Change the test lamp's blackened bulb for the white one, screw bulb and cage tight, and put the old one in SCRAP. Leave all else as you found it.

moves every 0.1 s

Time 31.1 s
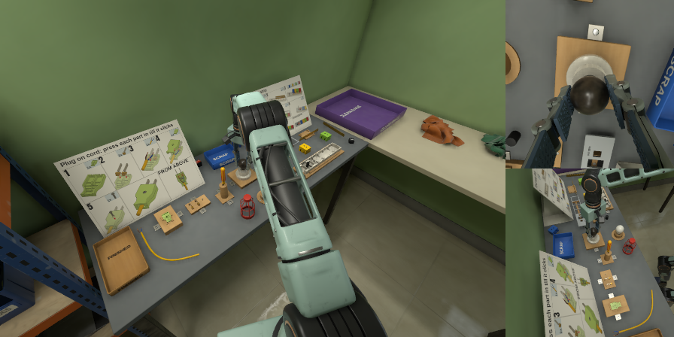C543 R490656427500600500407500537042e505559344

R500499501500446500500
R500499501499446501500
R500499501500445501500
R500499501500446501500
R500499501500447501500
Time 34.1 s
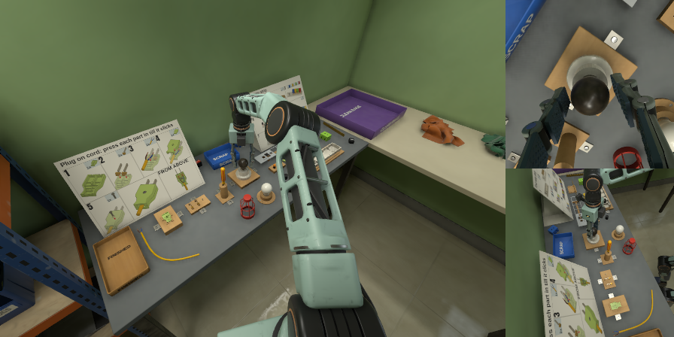C543 R490656427500600500599500488057e521562348

R500500500500553500500
R500500500500554500500
R500500500500554500500
R500500500500553499500
R500500500500553499500
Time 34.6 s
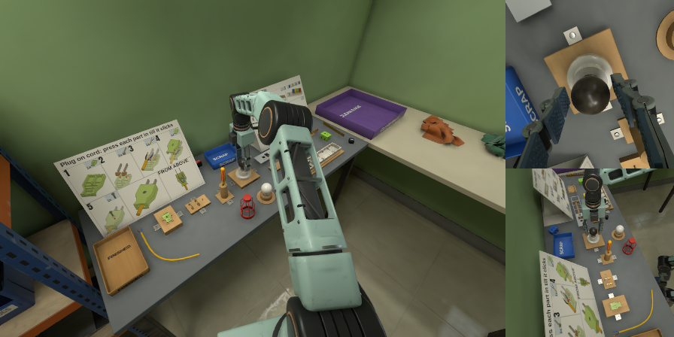C543 R490656427500600500543500409057e517560347

R500500500500555500500
R500500500500554500500
R500500500500554500500
R499500500500553500500
R500500499500554500500
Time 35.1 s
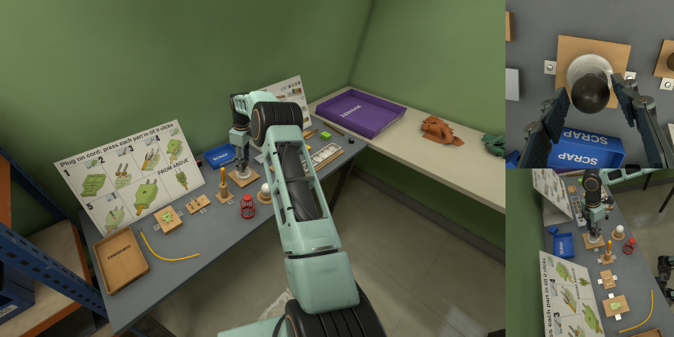C543 R490656427500600501445500416057e512559346

R500500499500555500500
R501500500499554500500
R500500500499553500500
R500501500500553499500
R500500500500554499500
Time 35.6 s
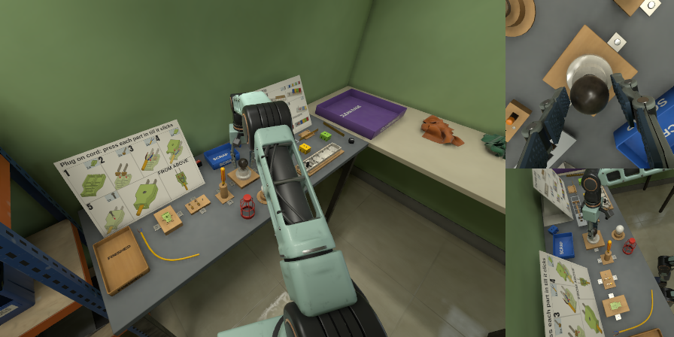C543 R490656427500600500400500502057e507559345

R500500500500554500500
R500500500500554500500
R500500500500554499500
R500500500500554499500
R500500500501554500500
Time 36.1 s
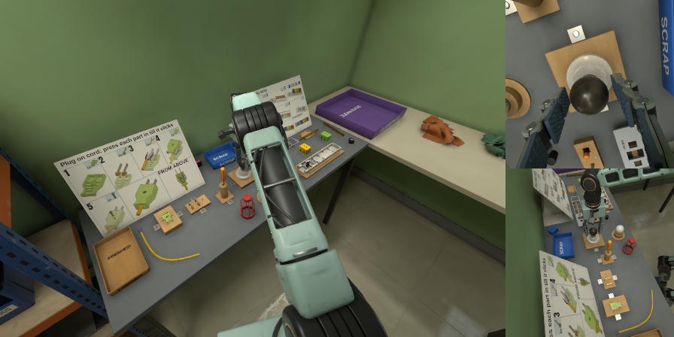C543 R490656427500600500449500586057e502560344

R500500500501551500500
R500499500500532500500
R500500500500511500500
hold
R500500500500500500460
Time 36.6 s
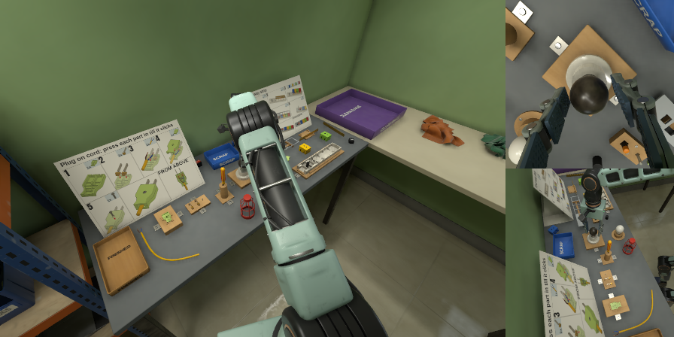C543 R490656427500600501485499599057e500560343

R500500500500499500460
R500501500500499500460
R500500500500500500460
R500500500500500500490
R500500500500500500490
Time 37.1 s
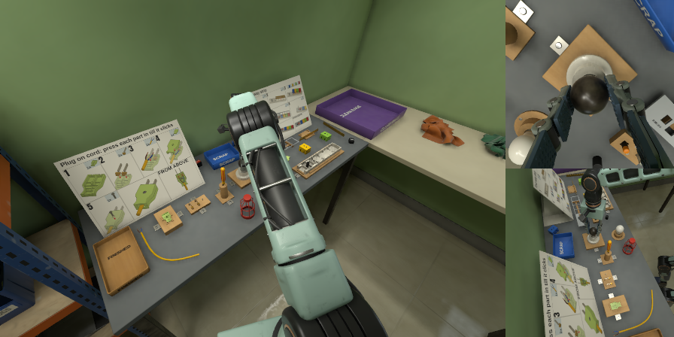C543 R490656427500600500485500599041e500560343

R500500500500496500490
R500500500500477500500
R500500500500457500500
R500500500500448500500
R500500500500447500500
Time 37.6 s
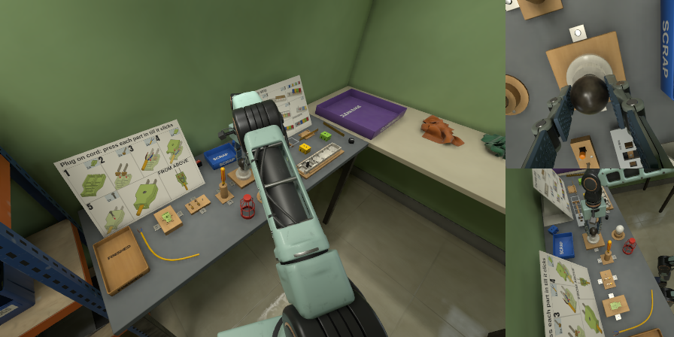C543 R490656427500600501437500577041e503559344

R500500500500447500500
R500500500499446500500
R500500500499446500500
R500500500500446500500
R500500500500446500500
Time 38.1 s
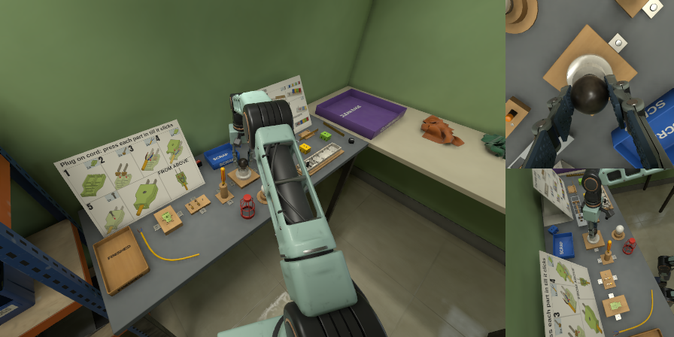C543 R490656427500600501403500477041e507558345

R500500500499445500500
R500500500499446500500
R500500500500446501500
R500500500500446501500
R500500501499447501500
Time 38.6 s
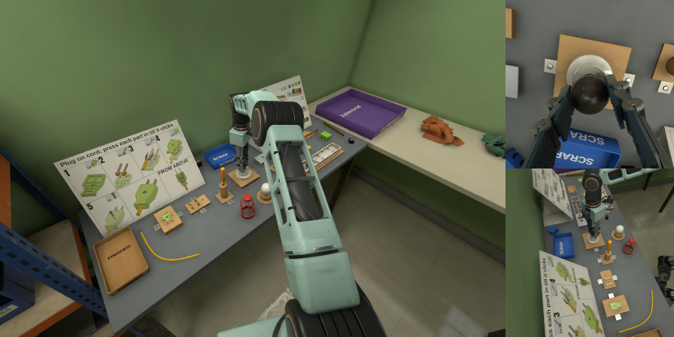C543 R490655427500600501458501409041e512559346

R500500501499446500500
R500500501499446501500
R500500501499447501500
R500500501499445501500
R500500501500446500500
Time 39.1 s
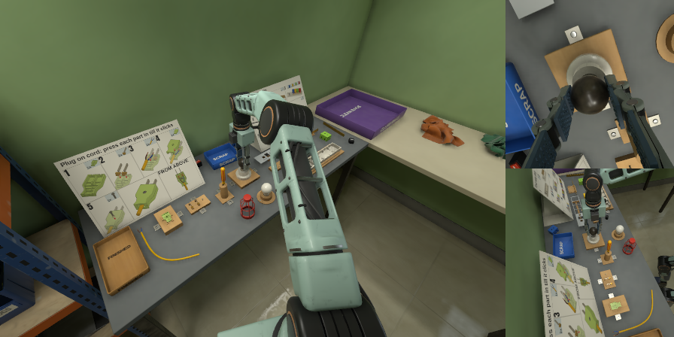C543 R490655427500600500564500423041e517560347

R500500501500446500500
R500500501500446500500
R500499501500446500500
R500499501500445500500
R500499501500450500500
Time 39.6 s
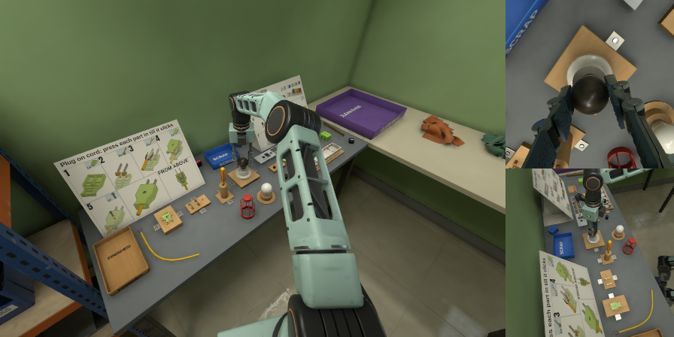C543 R490655427500600500599500513041e521561348

R500498501500469500500
R500495501
R500495501
R499498500500500500500
hold
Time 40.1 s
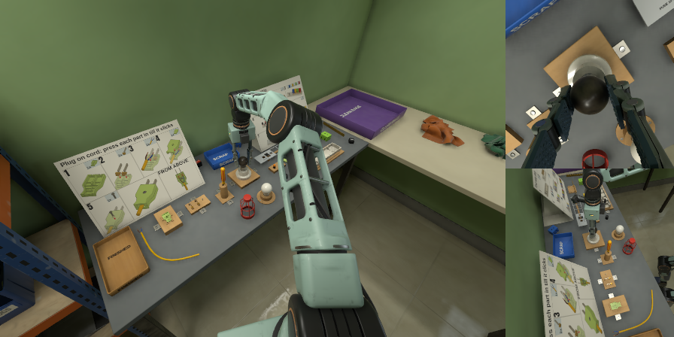C543 R490654427500600500595500531041e522562348

hold
R500489500
R498480502502501500500
R488479510508506500500
R476487519514511500500
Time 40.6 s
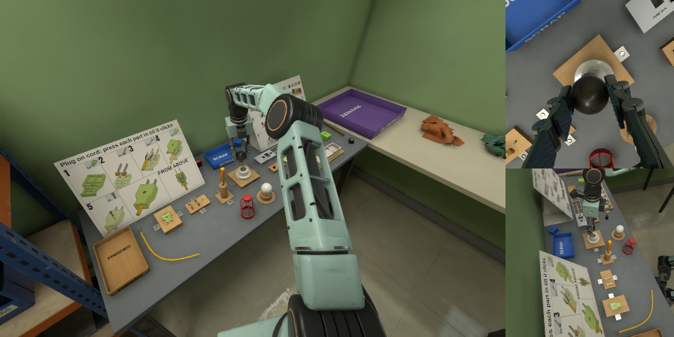C543 R488647429500600505596498527041e521558347

R468493525519514500500
R467497527522515501500
R467501527522515503500
R467503527522515504500
R469507525521513505500e471501493
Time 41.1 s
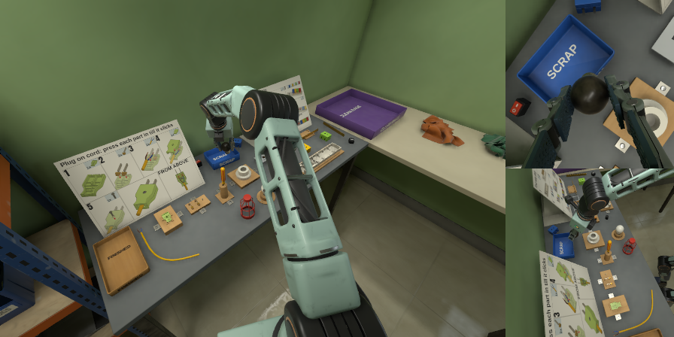C543 R469646445504589544600498496041e507552342

R472509522519511505500
R479509516514508505500
R485507511510505503500
R493504506506502502500
hold
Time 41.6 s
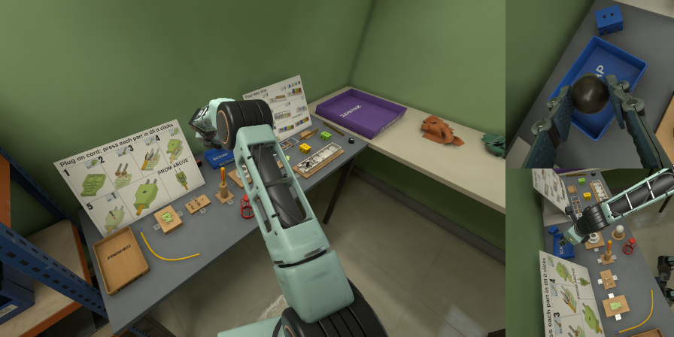C543 R460649451504580560599506486041e496555340

R500499500500500500500
hold
hold
hold
hold
R501511504
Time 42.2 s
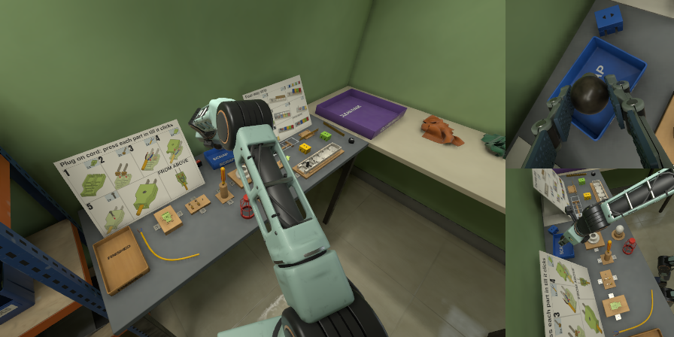C543 R460649451504580560599506485041e496555340

R501523508
R501532510
R501531508
R501525505
R501518502500500500516
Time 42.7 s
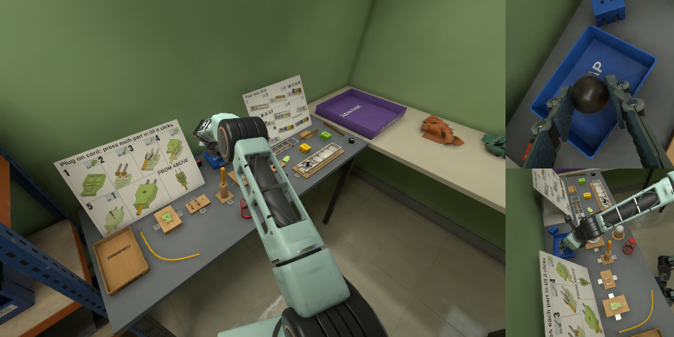C543 R461663455505580560599505485041e494567344

R500508500
hold
hold
R500500500
hold
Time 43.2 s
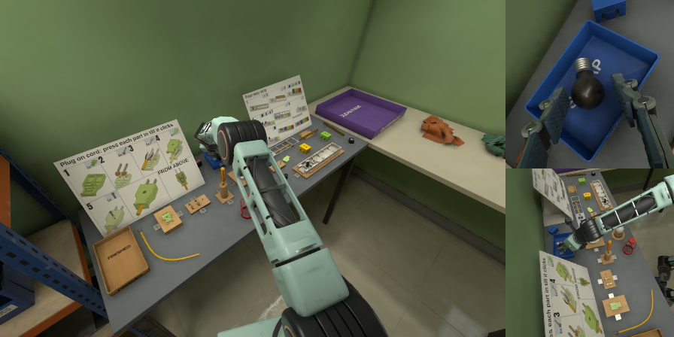C543 R461666455505580560599505485057e494569344

hold
hold
hold
hold
R500489498
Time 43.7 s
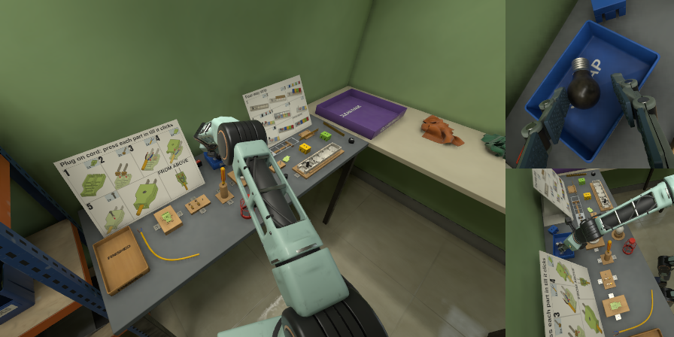C543 R461666455505580560599505485057e494569344

R501477494
R508467486498500500500
R518466477494499499503
R530474467489497498500
R540485457485495498505
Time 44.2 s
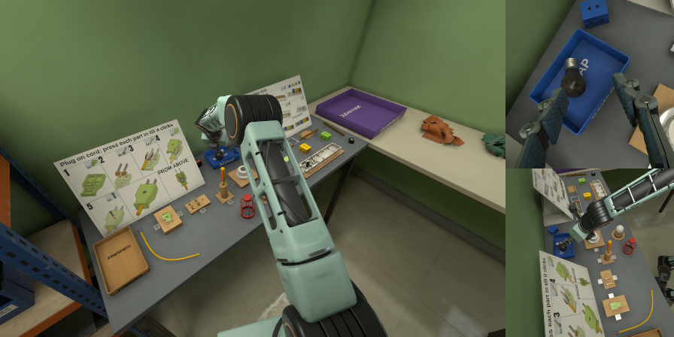C543 R468651445505584554599503487060e502551340

R545493453483494499500
R546496452483494499500
R544499453483495499500
R544501453482495499506
R545501453482494500500
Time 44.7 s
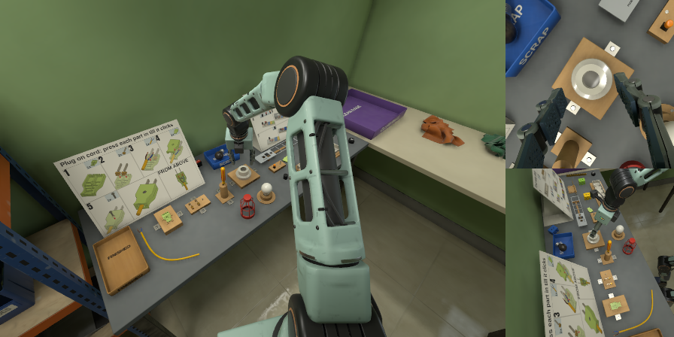C543 R490649423502595531600499496065e525536334

R544500454483494500500
R541500457485495500500
R537501461486495500500
R528501471489496501500
R518501481492498501500
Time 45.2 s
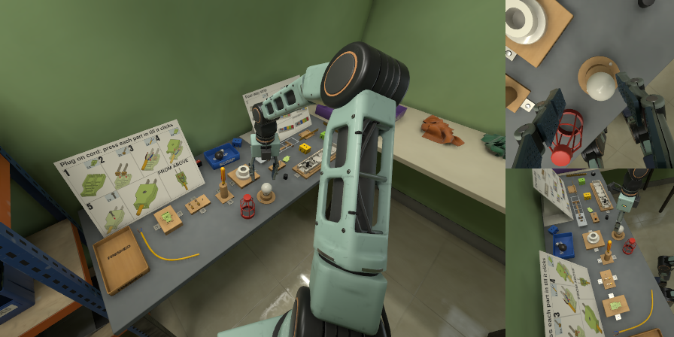C543 R512649399500600504600500507069e542531329

R508501491495499500500
R503501497
hold
hold
R500508500500500500497
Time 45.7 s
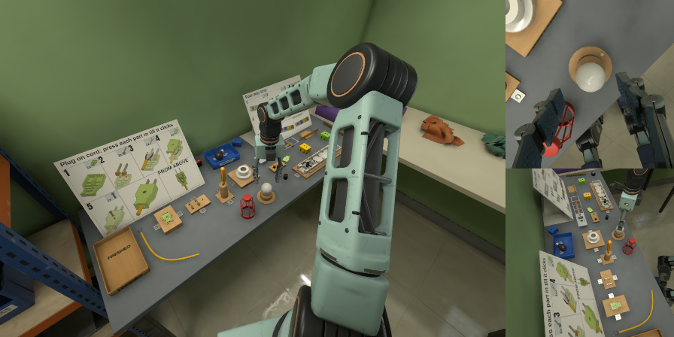C543 R515649397500600500600500508069e543532329

R500518501500500500491
R501527501
R501529501
R501525500
R500517501
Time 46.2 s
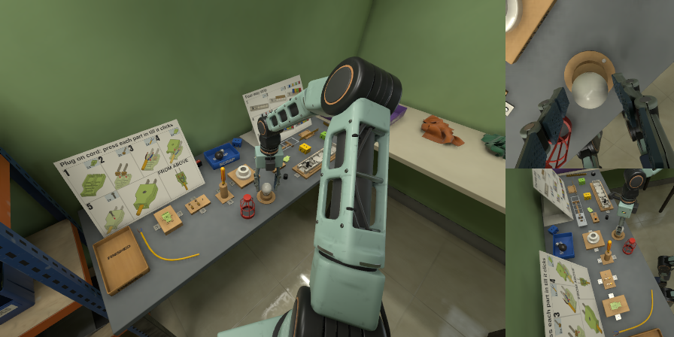C543 R515662397500600499600500508060e543538334

R500509501
hold
hold
hold
R500500500500500500460
R500500500500500500460
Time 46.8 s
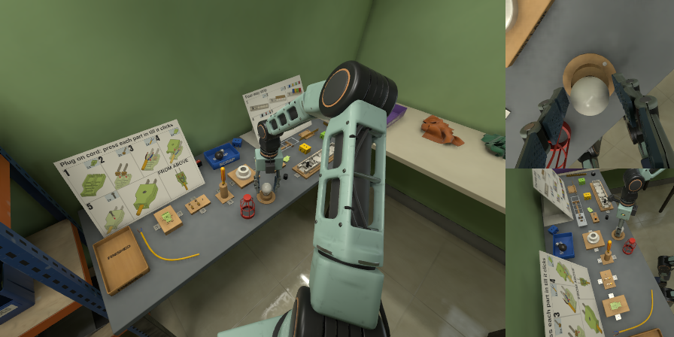C543 R515664397500600500600500508060e543539335

R500500499500500500460
R500500500500500500460
R500500500500500500460
R500500500500500500490
R500498500500500500490
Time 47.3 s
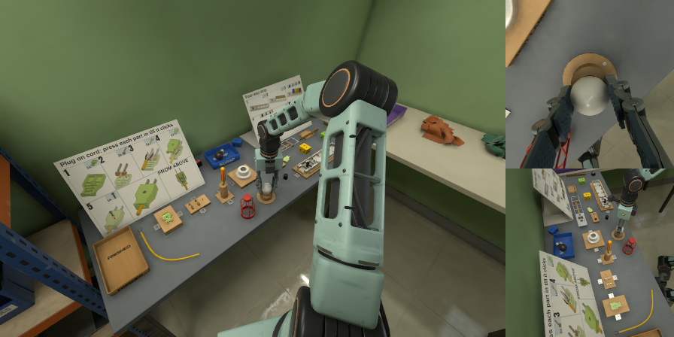C543 R515664397500600500600500508042e543539335

R500491500500500500490
R500483500
R500475500
R499470502
R493468508500498500500
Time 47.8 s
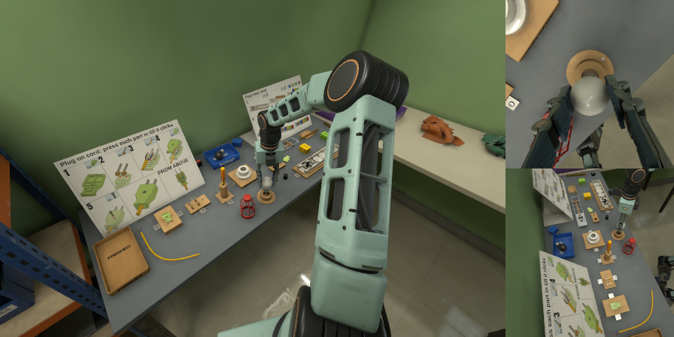C543 R515656397500600500600500508042e543534331

R486471517500496500500
R477483528500494500500
R469494537500492500500
R466501540500491500500
R466501540501491500500
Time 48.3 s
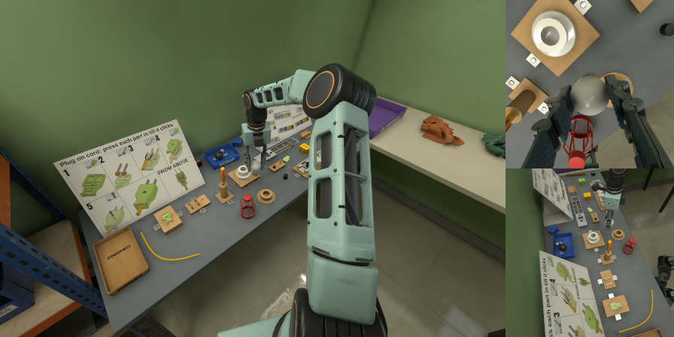C543 R502645413500600499598500520042e535543339

R469501537501492500500
R474502531501494500500
R483507521501496500500
R491510511501498500500
R497507504501499500500
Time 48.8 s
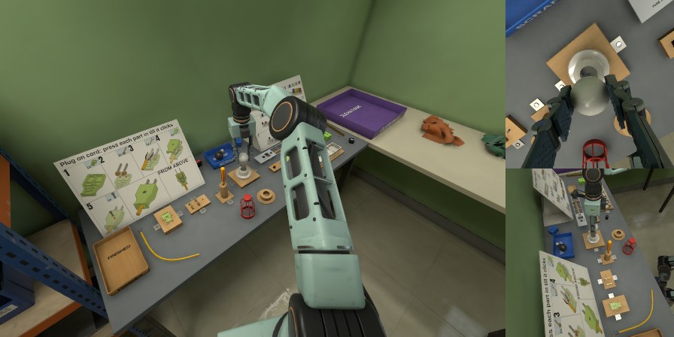C543 R490648427500600499595500530042e523560348

hold
hold
R500505500
R500511500
R500513500
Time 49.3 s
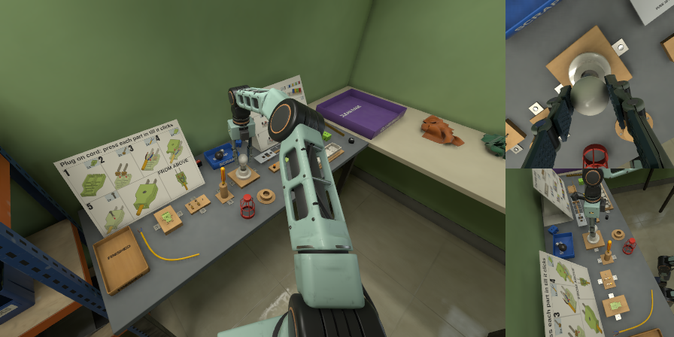C543 R490651427500600500595500530042e523561348

R500511500
R500510500
R500509500
hold
R500503500
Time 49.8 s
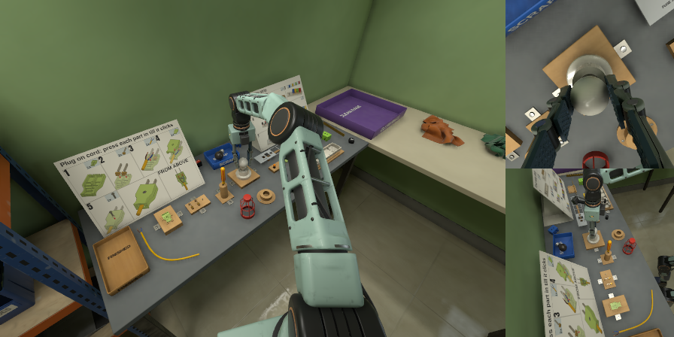C543 R490655427500600500595500530042e523563349

hold
hold
R500503500500524500500
R500503500500548500500
R500503500500557500500
R500503500500557500500
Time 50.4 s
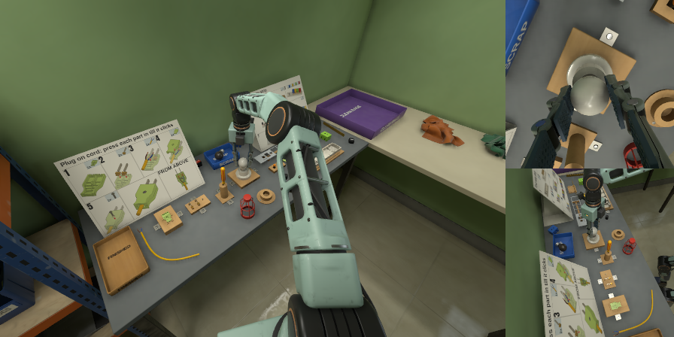C543 R490655427500600500599500485042e521562348

R500503500500557499500
R500503500500559499500
R500503500500558500500
R500503500500558500500
R499503500500558499500
